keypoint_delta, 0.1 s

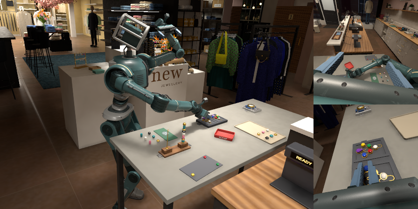R 378 655 1462, 68 55 48, 58 0 -82, 12. L 102 132 1568, 38 29 -88, -92 13 -36, 110. Base. Camera 697, 1 37 93, 100 -3 0

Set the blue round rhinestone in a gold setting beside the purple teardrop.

R499504500504500495496500506 L500500500 B500500500
